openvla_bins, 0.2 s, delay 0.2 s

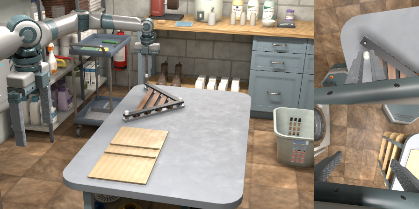R -318 65 1122, -1 92 38, 23 -37 90, 128. L -54 -161 2281, -1 93 37, 98 9 -20, 17. Base. Camera 815, 1 -92 -38

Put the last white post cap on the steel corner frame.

128 128 128 128 128 128 255 128 129 129 128 128 128 0 128 128 128
